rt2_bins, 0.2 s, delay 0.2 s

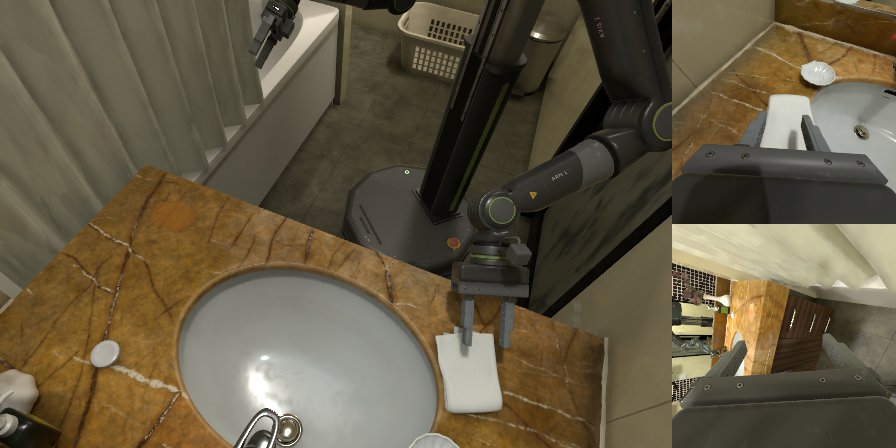R 493 -149 926, 67 47 -57, -19 -64 -75, 110. L 337 654 877, 33 75 -58, 91 -41 0, 50. Camera 679 778 1527, -25 -53 -81, -93 37 4

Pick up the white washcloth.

0 128 128 128 128 128 128 0 131 128 125 128 128 128 139
